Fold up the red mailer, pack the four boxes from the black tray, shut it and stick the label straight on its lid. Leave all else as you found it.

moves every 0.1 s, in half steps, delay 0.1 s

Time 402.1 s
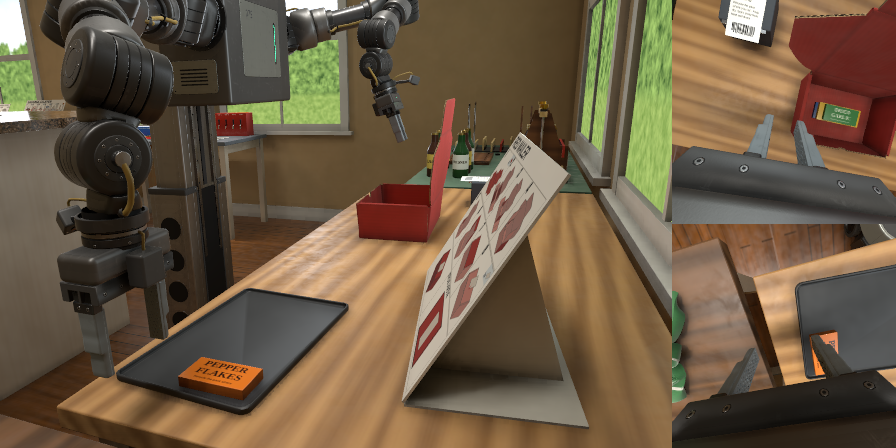C515 R441571374500600500536500593074e420476426 L546538601533594489468500405030e552443653

hold
R500500500
hold
hold
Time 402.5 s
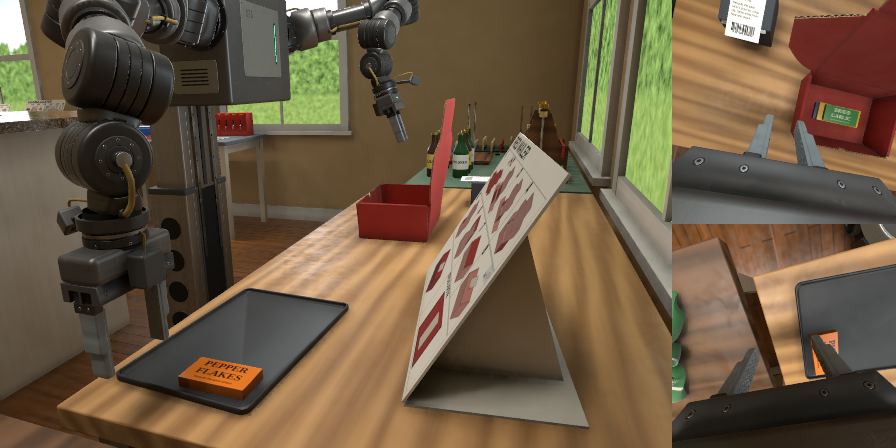C515 R442571374500600500536500593074e421476426 L546538601532594489468500405030e552443653

hold
R529500489
R555502478e597528509
R571504475
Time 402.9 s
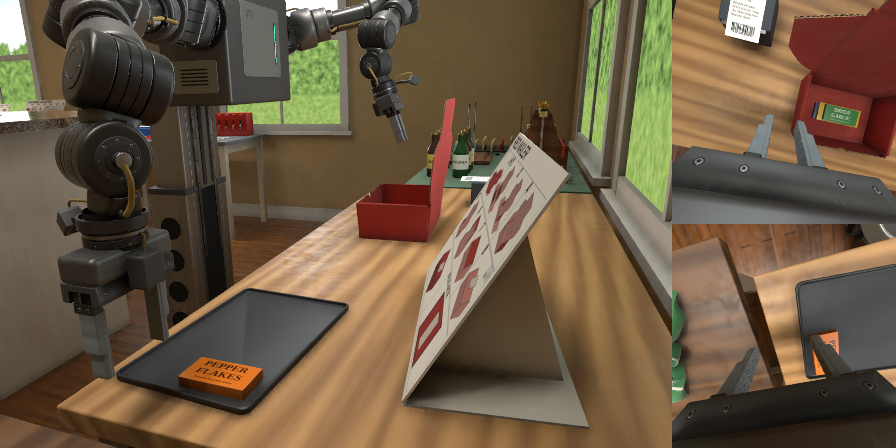C515 R444571372500600500536500593074e429478426 L546538601533594489468500405030e552443653

R561500477
R540496485
hold
hold
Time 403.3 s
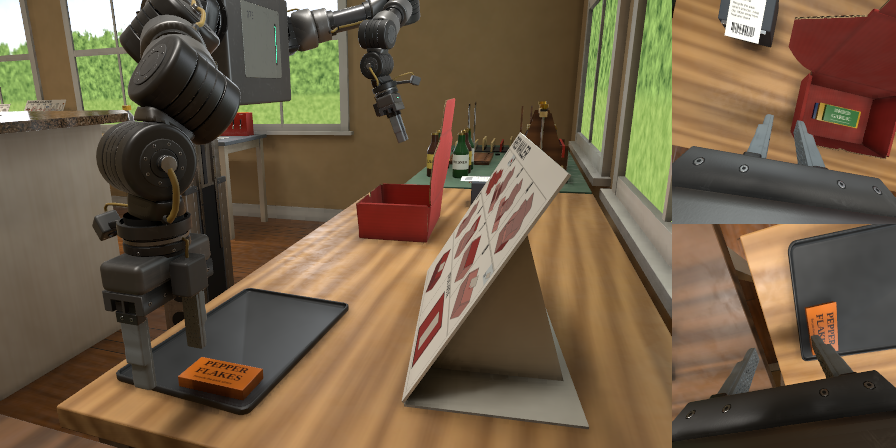C515 R455571369500600500536500593074e446484431 L547539601532594489468500405030e552443653

hold
hold
R475504510e451478484
R451502521e397458471
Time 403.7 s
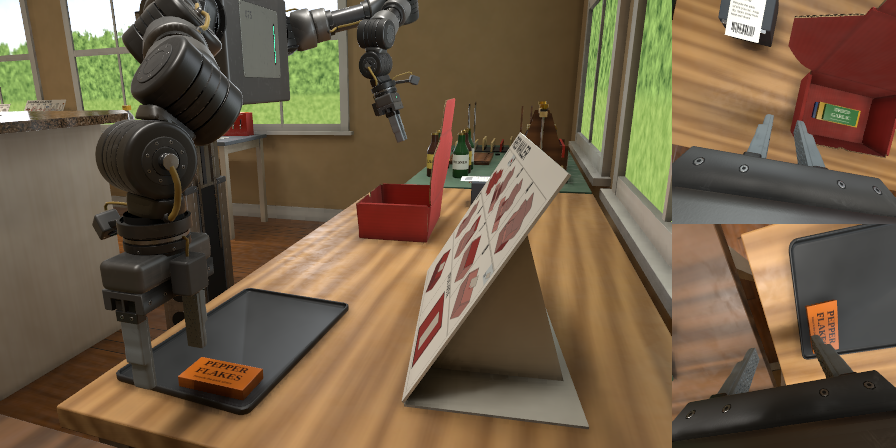C515 R454571369500600500536500593074e443483430 L546538601532594489468500405030e552443653

R435494522e372456476
R437494521
R456496514
R483498507
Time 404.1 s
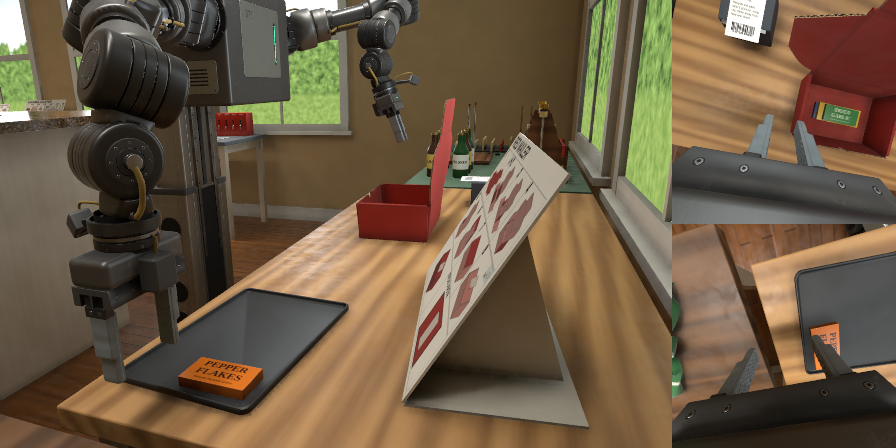C515 R442571373500600500536500593074e422477426 L546538601533594489468500405030e552443653

hold
hold
hold
hold
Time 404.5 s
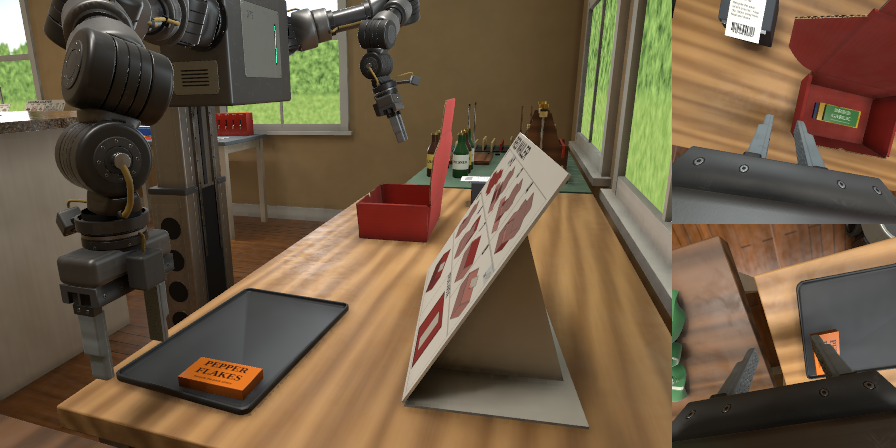C515 R442571373500600500536500593074e421476426 L547539601532594489468500405030e552443653

hold
R498500502
R498498502
hold
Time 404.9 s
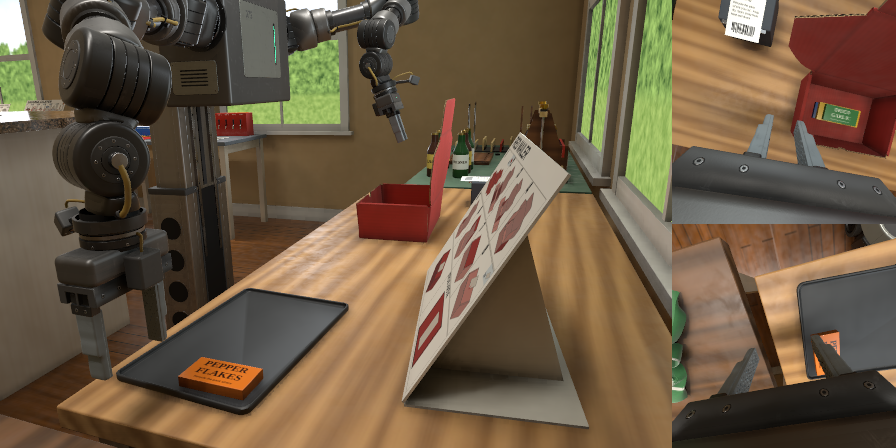C515 R441571373500600500536500593074e420476426 L546538601532594489468500405030e552443653

hold
hold
R500500500
R510500496
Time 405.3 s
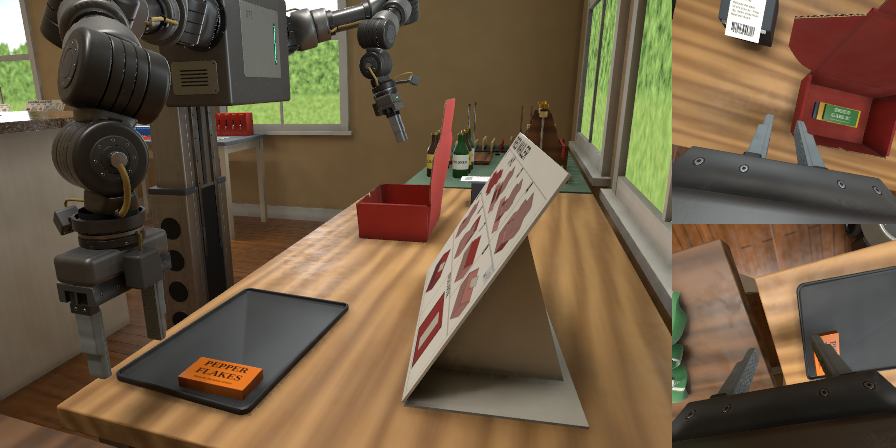C515 R441571373500600500536500593074e420476426 L546538601532594489468500405030e552443653

R532502488
R556502482
R566504480
R556500482
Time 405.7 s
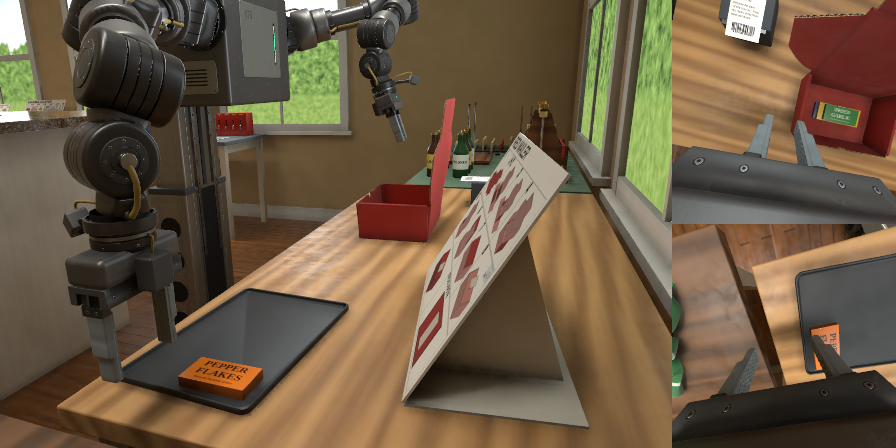C515 R448571371500600501536499593074e437482428 L546538601533594489468500405030e552443653

R536496486
hold
hold
hold
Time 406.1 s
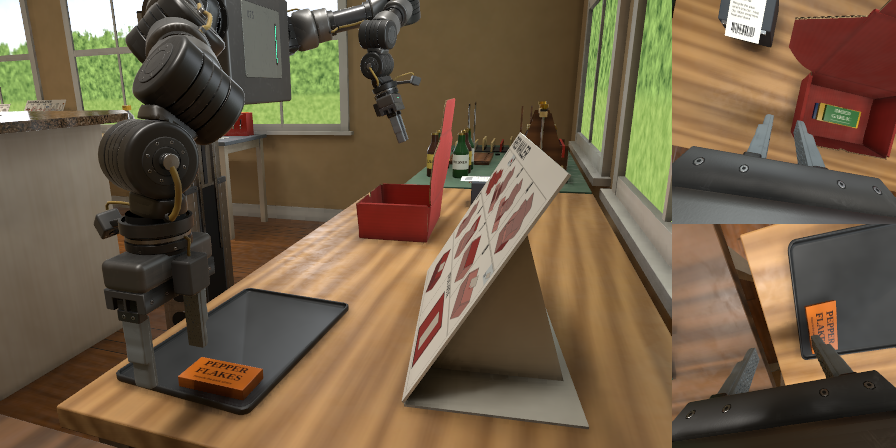C515 R454571369500600500536500593074e445485431 L547539601532594489468500405030e552443653

hold
hold
R502500502
R502500502
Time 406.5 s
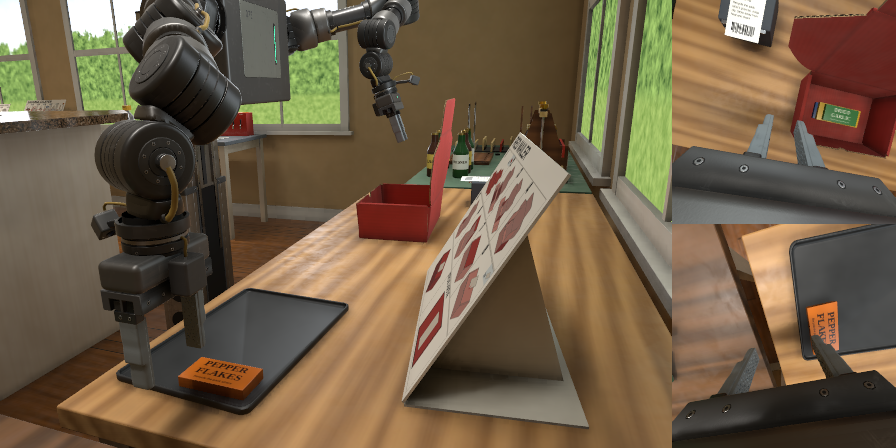C515 R454571369500600500536500593074e445485431 L547539601532594489468500405030e552443653

hold
R502500500
hold
hold
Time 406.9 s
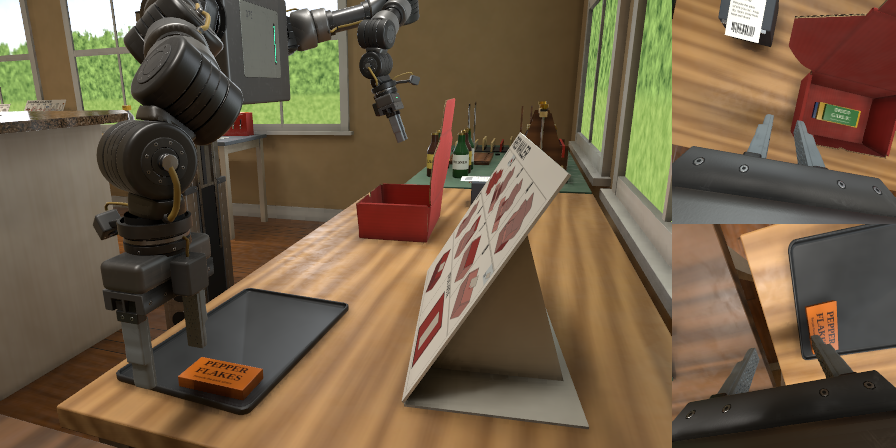C515 R454571369500600500536500593074e446485431 L546538601532594489468500405030e552443653

hold
hold
Re491490495
Re482482491
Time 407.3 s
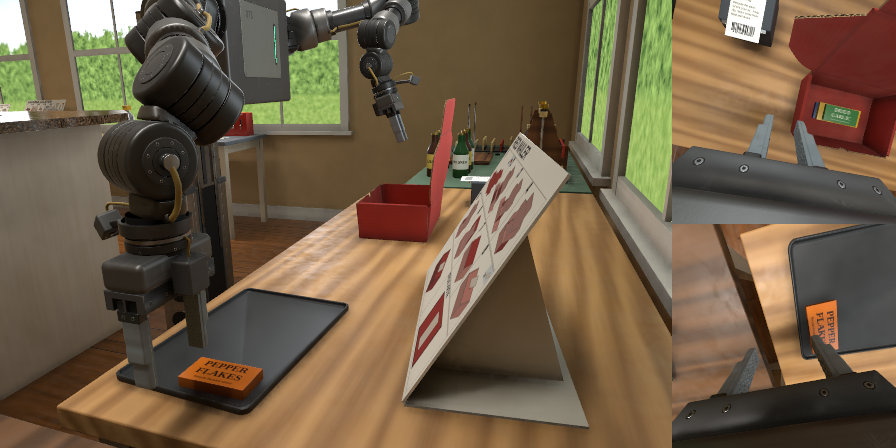C515 R454571369500600500536500593074e445484430 L546538601532594489468500405030e552443653

R490500504
R464500514
R441498523
R431494524
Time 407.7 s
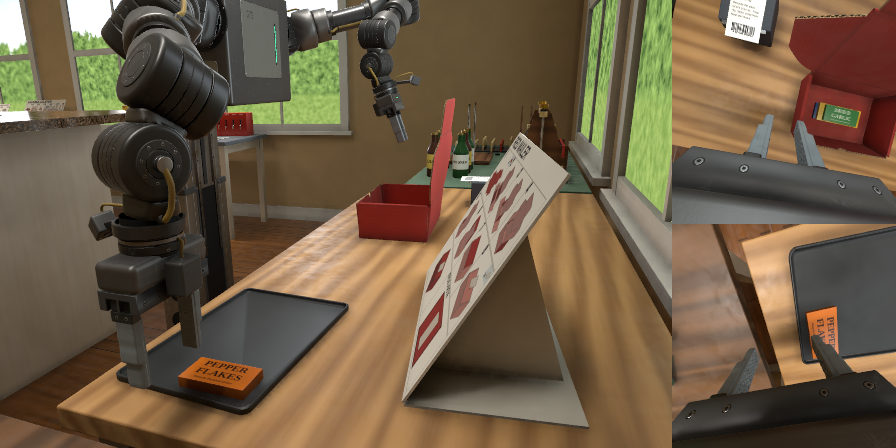C515 R449572371500600500536500593074e432479427 L547539601532594489468500405030e552443653

R445494520
R470496513
hold
R502500502
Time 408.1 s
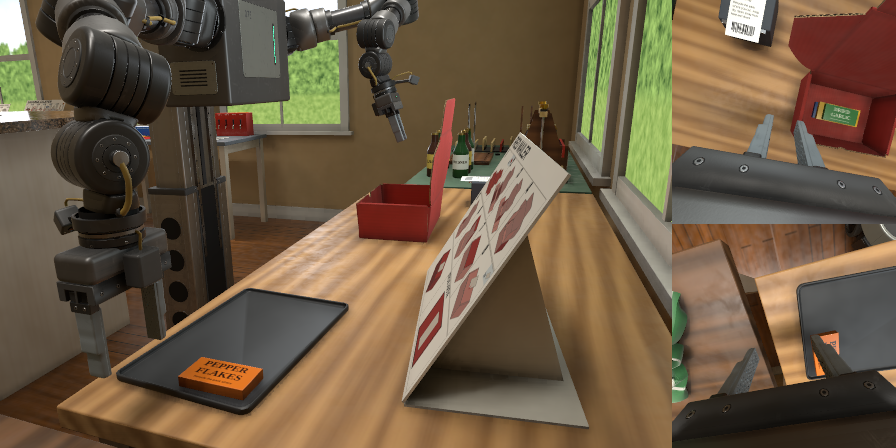C515 R441571374500600500536500593074e420475426 L546538601533594489468500405030e552443653

hold
hold
hold
hold
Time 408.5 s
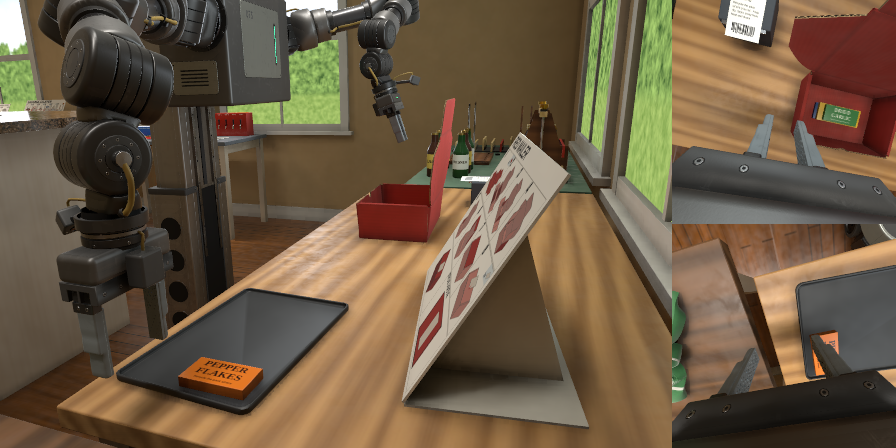C515 R441571374500600500536500593074e420475426 L546538601532594489468500405030e552443653

R498498500
R496498501
hold
hold
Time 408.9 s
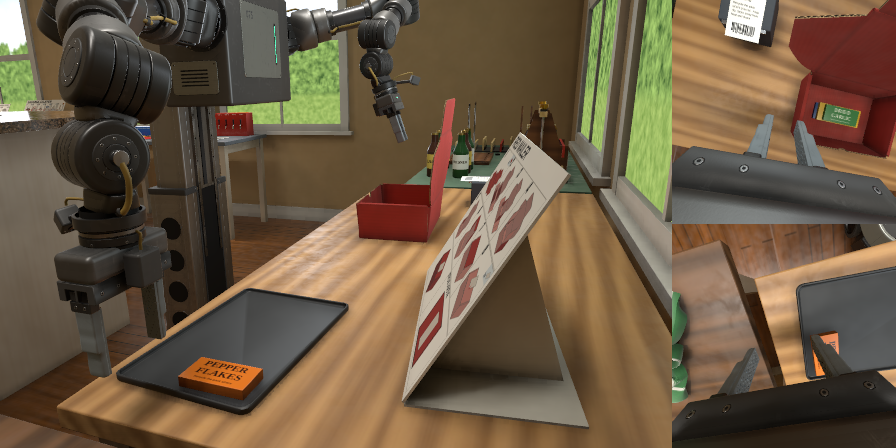C515 R441571374500600500536500593074e419475426 L546538601532594489468500405030e552443653

hold
hold
R529502491
R555504480
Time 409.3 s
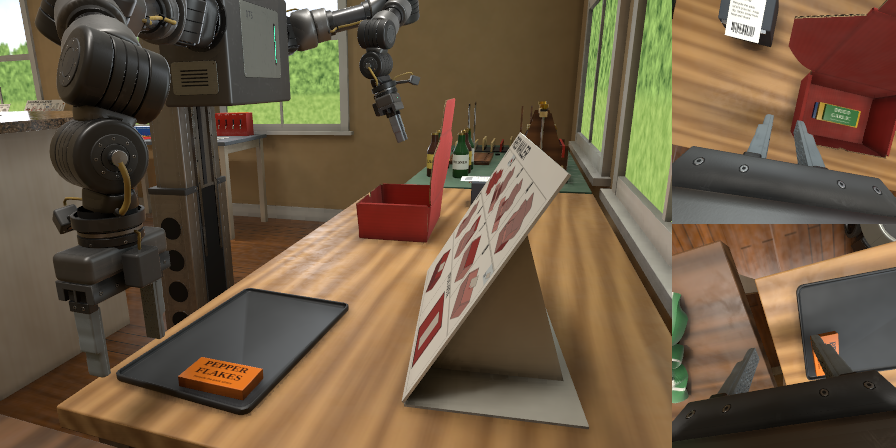C515 R442571373500600500536500593074e421475426 L546538601533594489468500405030e552443653

R569504476
R559502479500502500500e620544524
R538498487
R515496493498500500500
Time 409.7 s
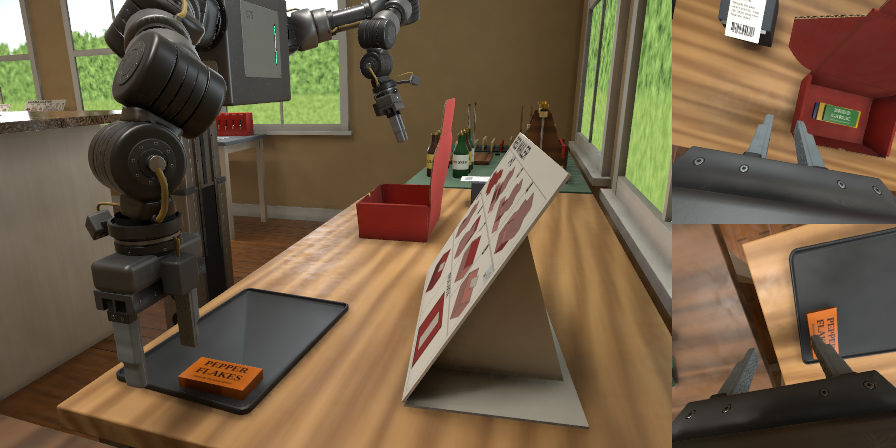C515 R454571369500600501536499593074e443483430 L547539601532594489468500405030e552443653

hold
hold
hold
hold
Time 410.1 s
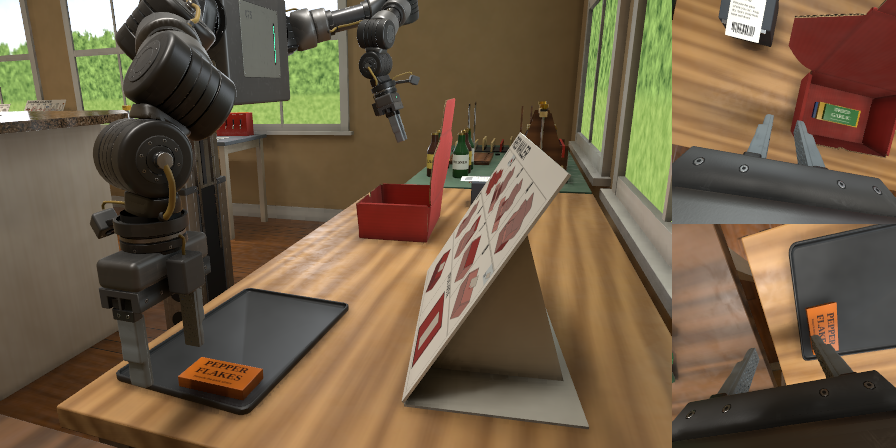C515 R453571369500600500536500593074e443483430 L546538601533594489468500405030e552443653

hold
R502500502
R502500500
hold
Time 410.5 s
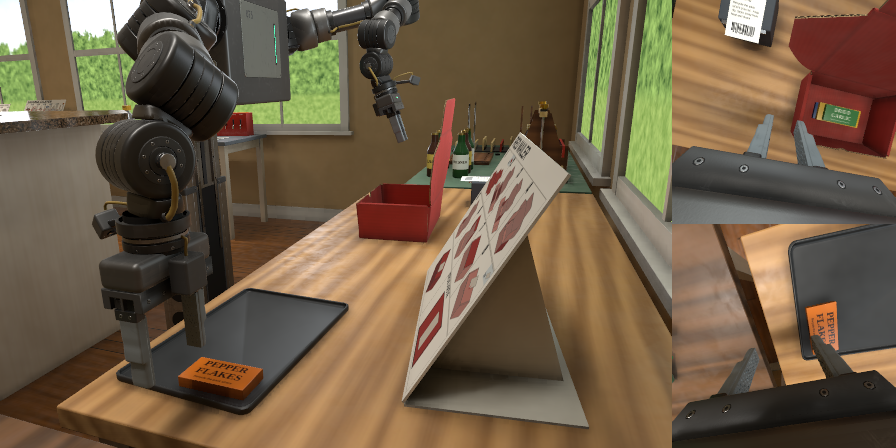C515 R454571369500600500536500593074e444483430 L546538601532594489468500405030e552443653

R502500500
hold
hold
R468502514e436478483
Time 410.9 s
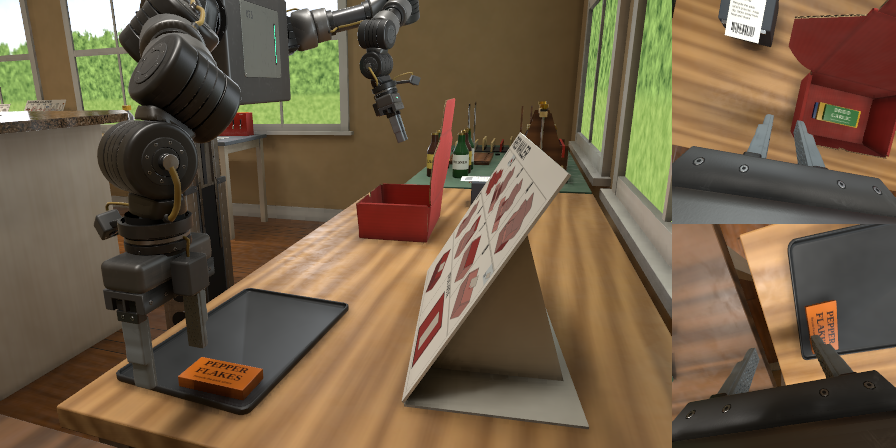C515 R454571369500600500536500593074e444484430 L546538601532594489468500405030e552443653

R441502523e381458470
R431492522500498500500
R439494523
R464496514
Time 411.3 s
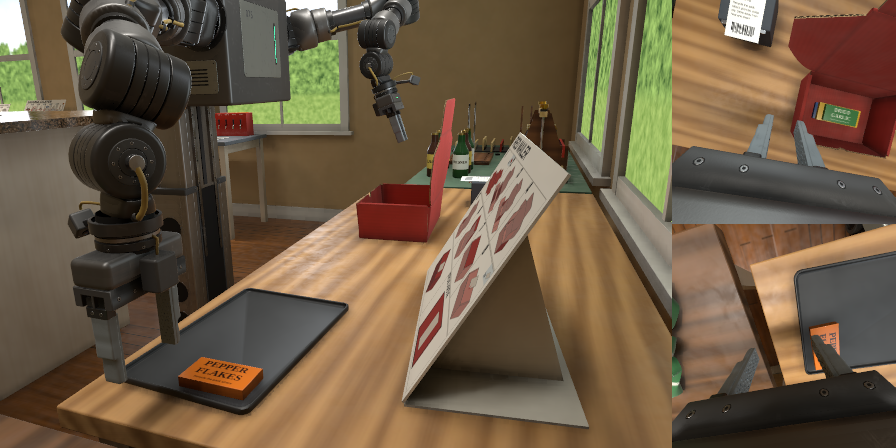C515 R442571373500600500536500593074e422476426 L546538601533594489468500405030e552443653

hold
R502498502
hold
hold
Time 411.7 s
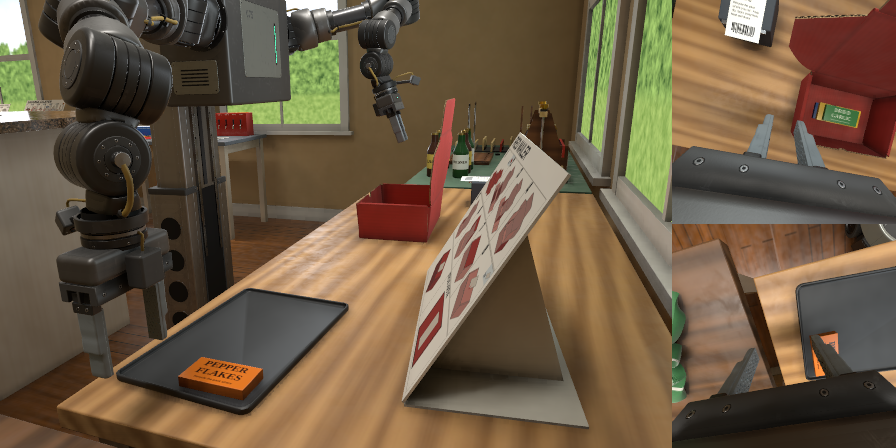C515 R441571374500600500535500594074e420475426 L547539601532594489468500405030e552443653

R473500511
R451500521
R441498524
R449498521
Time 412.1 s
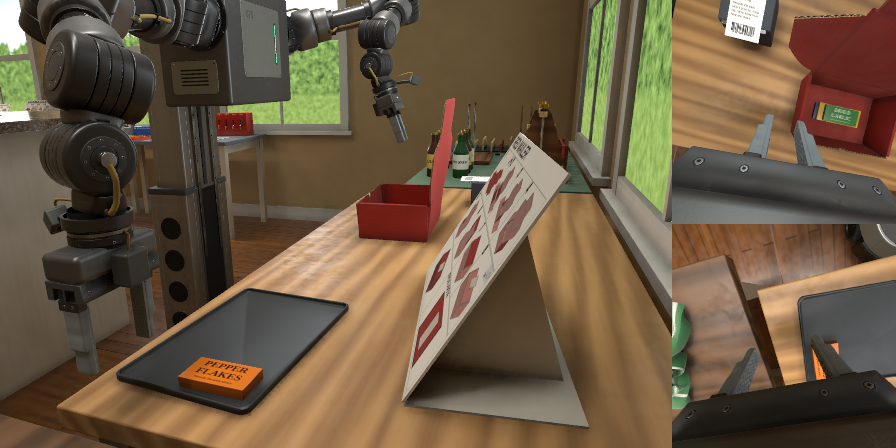C515 R435571376499600500536500593074e414474426 L546539601532594489468500405030e552443653

R470498513
hold
hold
hold
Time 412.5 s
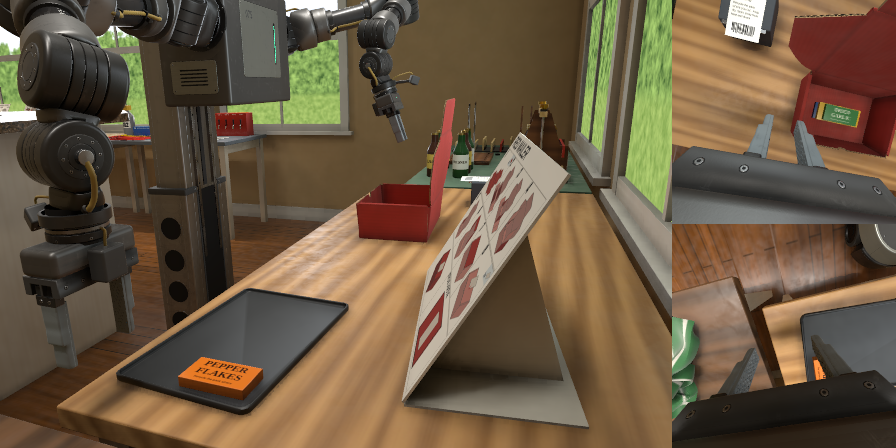C515 R430571379500600500536500593074e406471427 L546538601532594489468500405030e552443653

hold
hold
hold
R496498501
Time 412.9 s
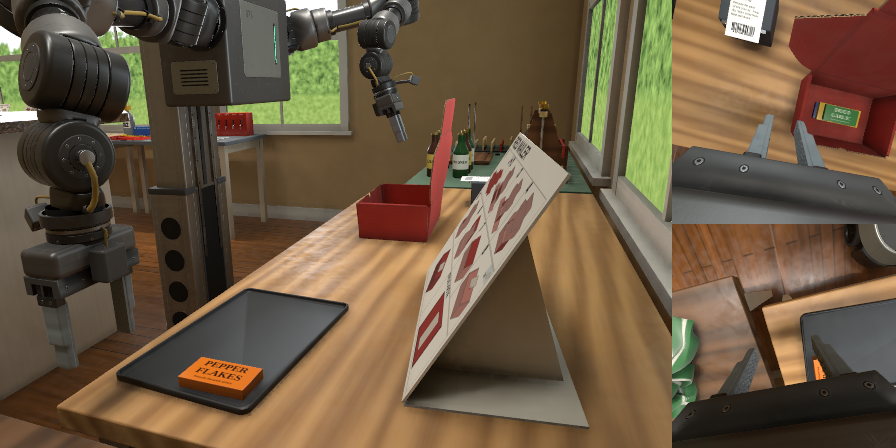C515 R430571379500600500536500593074e406471427 L546538601532594489468500405030e552443653

hold
hold
R500500500
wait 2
R527500489
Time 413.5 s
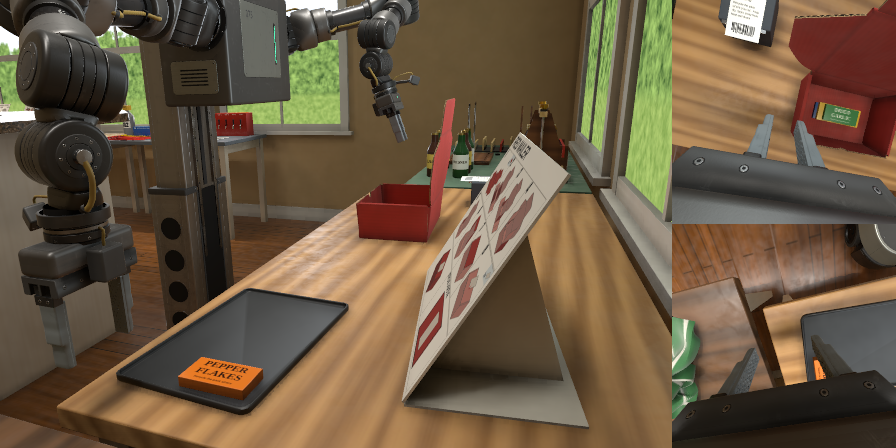C515 R429571378500600500536500593074e405471427 L546538601532594489468500405030e552443653

R553500480
R565502476
R555502478
R532500486
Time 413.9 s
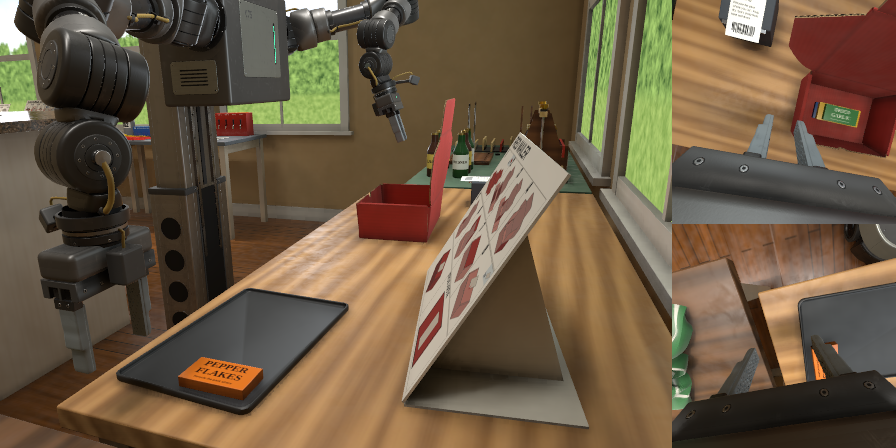C515 R439571375500600501535499593074e418476426 L546538601532594489468500405030e552443653

hold
R500500500
R498500500
hold
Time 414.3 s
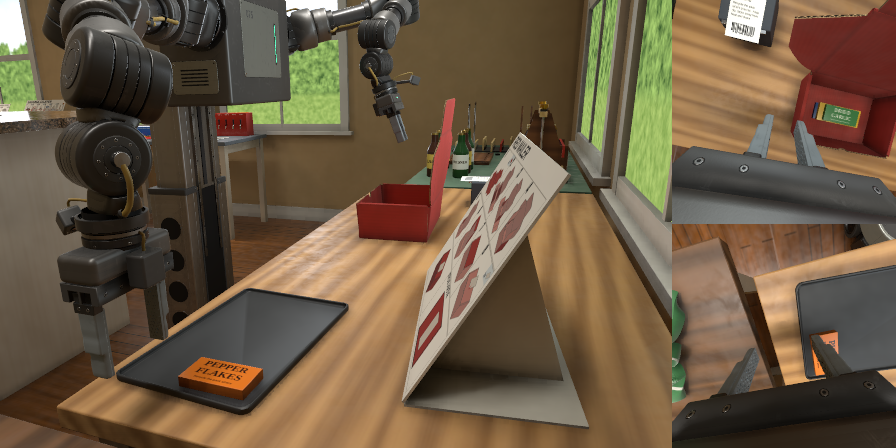C515 R441571374500600500536500593074e421476426 L546538601533594489468500405030e552443653

hold
hold
R502500500
hold
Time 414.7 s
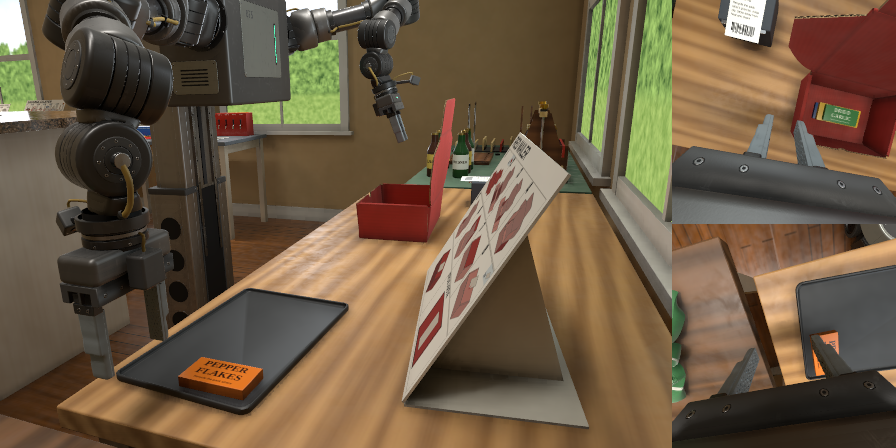C515 R442571374500600500536500593074e421476426 L546539601532594489468500405030e552443653

hold
hold
R473498511
R447498521
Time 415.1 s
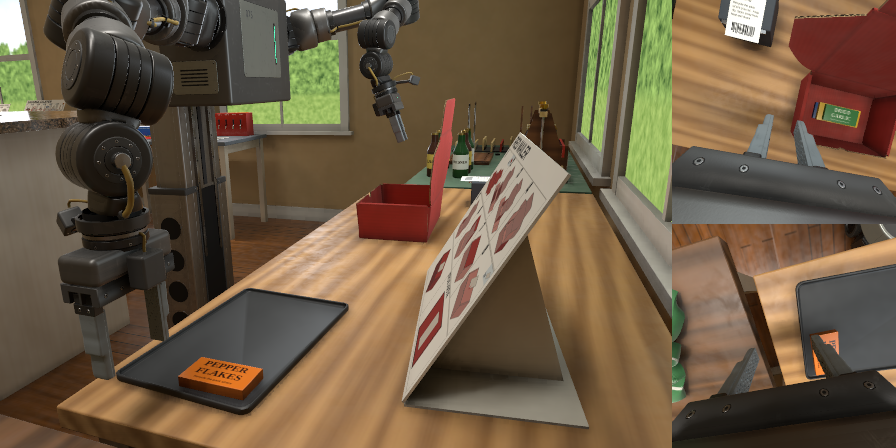C515 R442571374500600500536500593074e419476426 L546538601532594489468500405030e552443653

R433496526
R445496522500500498500
R466498514
hold
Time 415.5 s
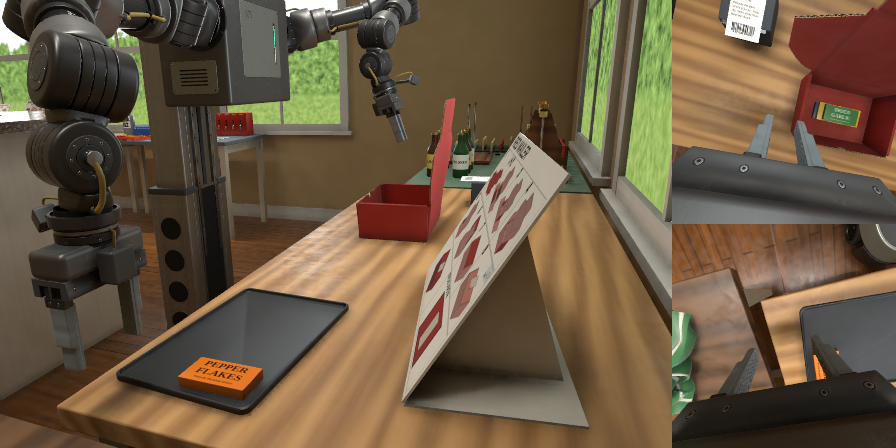C515 R430571378500600500536500593074e406471427 L546538601533594489468500405030e552443653

hold
hold
hold
R525500490
